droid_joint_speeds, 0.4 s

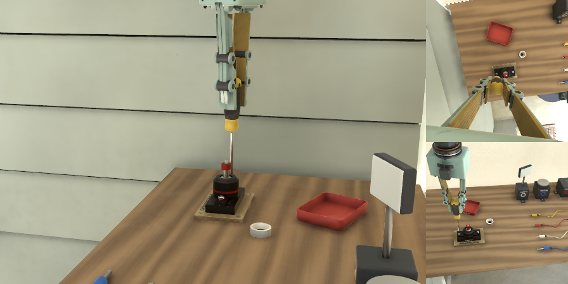R joints 30 41 87 0 52 -104, 774 -430 1061, 0 0 -100, -96 28 0, 30. Torso joints 161. Camera -237 -620 1234, 94 21 -25, 22 -98 0

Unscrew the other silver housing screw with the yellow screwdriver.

[0.00, -0.01, 0.02, 0.00, -0.01, 1.51, 0.88, 0.000]
